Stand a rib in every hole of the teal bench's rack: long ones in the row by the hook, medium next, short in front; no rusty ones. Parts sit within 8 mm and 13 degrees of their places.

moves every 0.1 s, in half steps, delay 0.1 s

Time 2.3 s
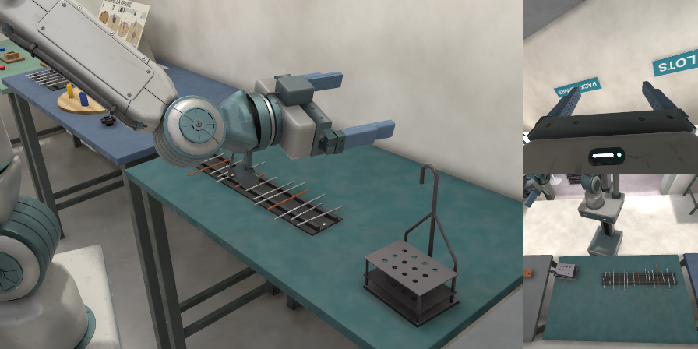C527 R528567426590507544459476588110e405510412

hold
B500500503
B502500510
B504500521
B505500532
R501500503 B507500542
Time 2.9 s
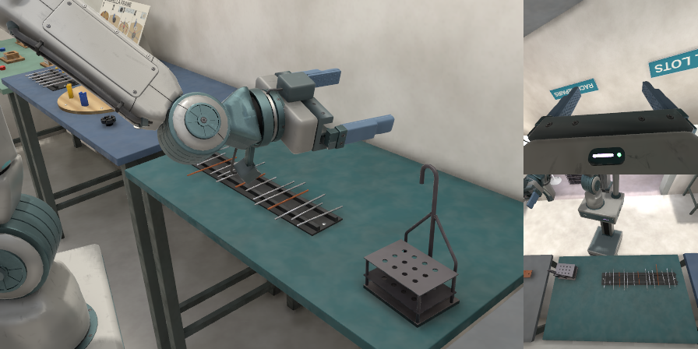C527 R528567432588507547456476586110e406510412

B508500550
B510501557
R499500502 B511501564
B512501569
B512501574
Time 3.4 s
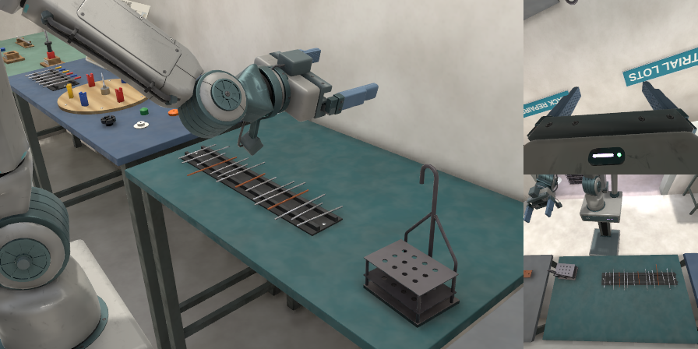C527 R525567462576507564439476575110e409510417

B513501578
B513501580
B514501581
B514501580
B513501578
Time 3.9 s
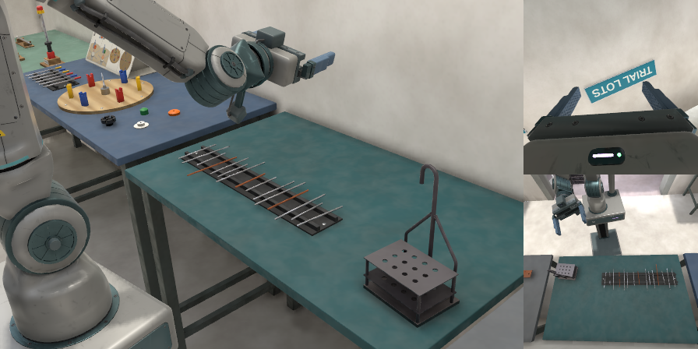C527 R510567502554507584419476554110e413510424

B512501575
R498500499 B512501571
B511501565
R500500500 B510501557
B508501549
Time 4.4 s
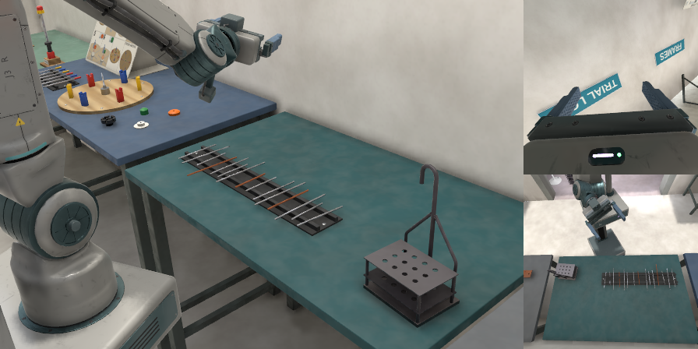C527 R487567533530507595408476531110e414510432

B507501541
R503500499 B505501532
B504501522
B502501511
R503500499
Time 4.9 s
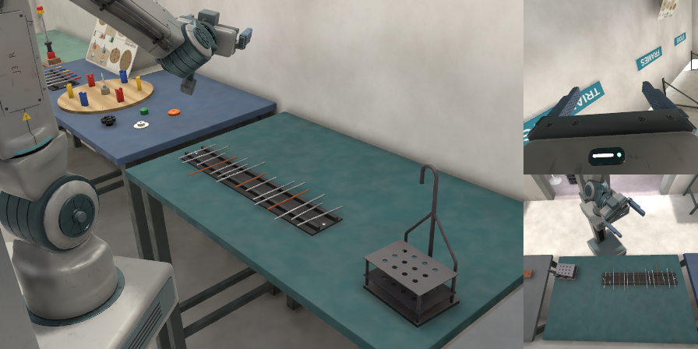C527 R474567545517507598405476519110e414510437

hold
hold
hold
hold
R504514499492502506492 B500500500
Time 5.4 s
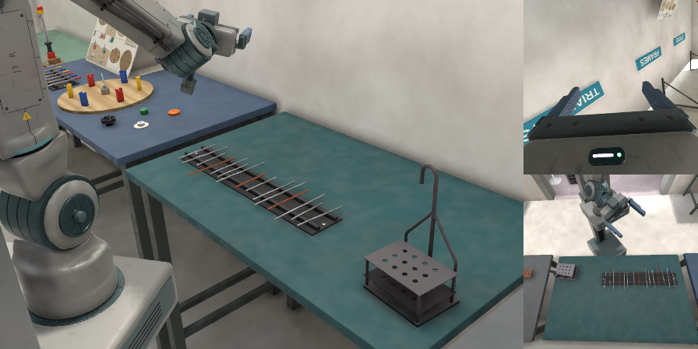C527 R474567545517507598405476519110e414510437

R508532501484504511474
R513558500471504518500
R521582501461506523478
R529600501454510525500
R532616500448512525478
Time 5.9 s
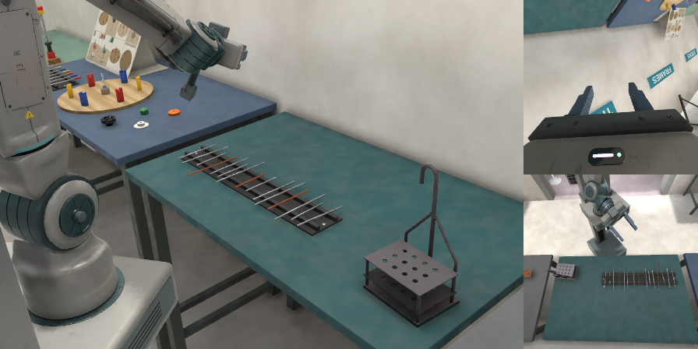C527 R477582545518534592410467530062e415510439

R537624497447512521500
R540626499449514515478
R542628499451518509500
R542628499452518505495
R542628499454520504500
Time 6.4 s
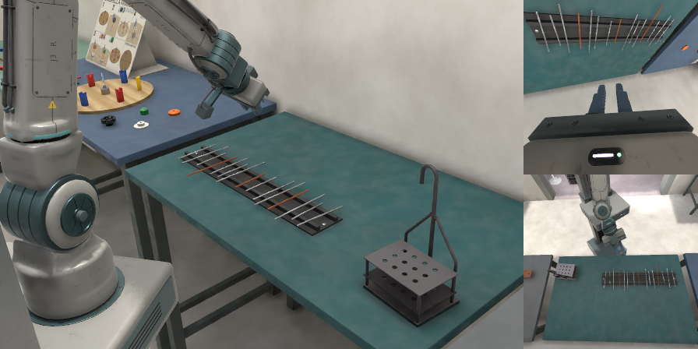C527 R488616544521575563421475556013e426513459

R545624498458522501500
R540610500464520501500
R534592500471518499500
R524568497479514499500
R515544499487508500500
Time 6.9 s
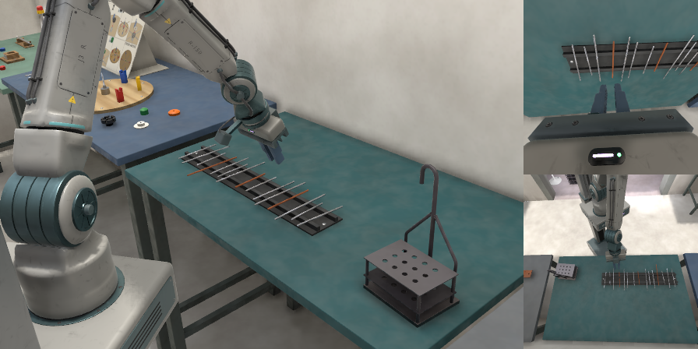C527 R499646544528591530432497574013e431527491

R509520499494504500500
hold
hold
hold
R509522499
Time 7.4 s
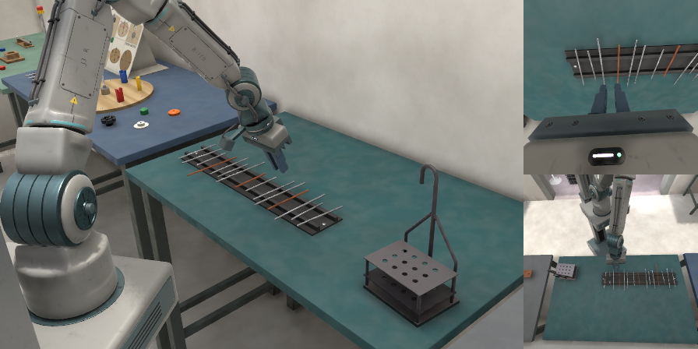C527 R500650544529592525434500576013e429533499

R520546498500502500500
R528564499500504500500
R530570499
R525568500500502500500
R521562501500504500500
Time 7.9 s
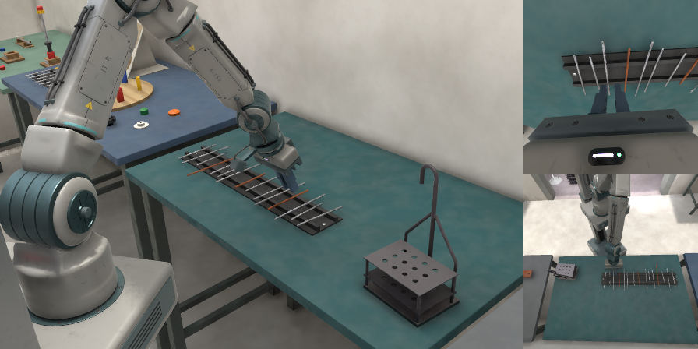C527 R506664544530592524436500577013e440539503

R514554502
R510542503
R506530502
R502520501
R499512502
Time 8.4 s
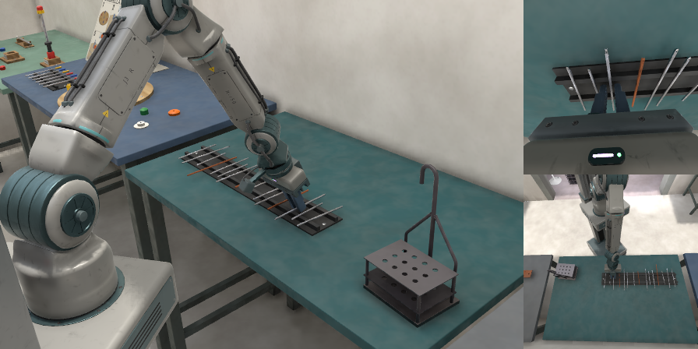C527 R509676544530592524437500578013e452547504

R500506500
hold
R500500500
R500500500500500500487
hold
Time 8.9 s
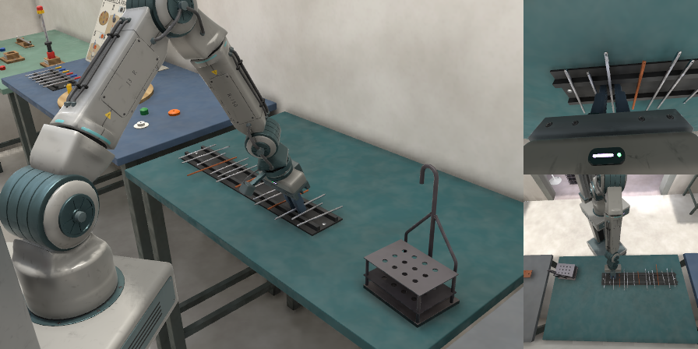C527 R509677544530592524437500578012e454548504

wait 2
R500498500
R500486500
R498470499
R493454496
R488446492
